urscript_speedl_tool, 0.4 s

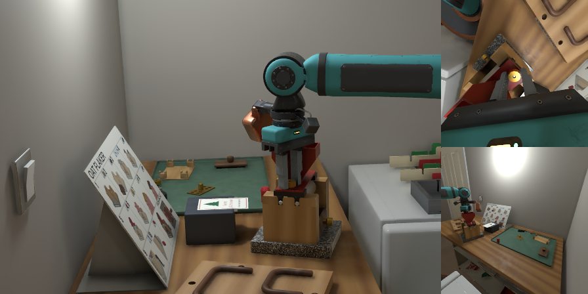R 123 454 1467, 0 100 -1, -75 0 -66, 28. Base. Camera 616, -1 25 97, 100 5 0

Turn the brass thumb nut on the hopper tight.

speedl(in_tool([0.002, 0.001, 0.000, -0.01, 0.00, -1.34]), a=5)
rq_move(191)
set_base([0.000, 0.000, 0.000])
